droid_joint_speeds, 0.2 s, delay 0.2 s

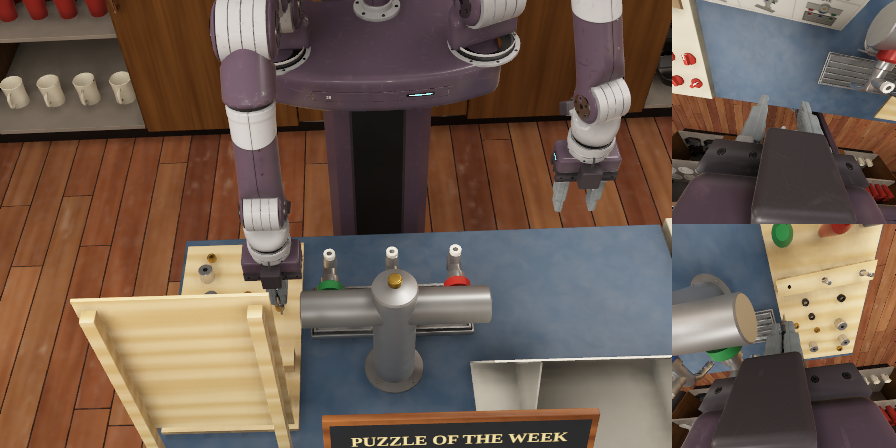R joints 0 47 17 100 0 15 0, 443 -189 201, 0 0 -100, 1 -100 0, 7. L joints 23 15 29 112 -1 24 -23, 352 315 317, -1 0 -100, -1 -100 0, 44. Torso joints 840. Base. Camera 1235 -33 1326, -64 -4 -76, 0 100 -5

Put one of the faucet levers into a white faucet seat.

[-0.47, -0.46, -0.08, 0.30, -0.05, 0.26, 0.52, 1.00, 0.00, 0.01, 0.00, -0.01, 0.00, 0.00, 0.01, 0.53, 0.000, 0.000, 0.000, 0.00]
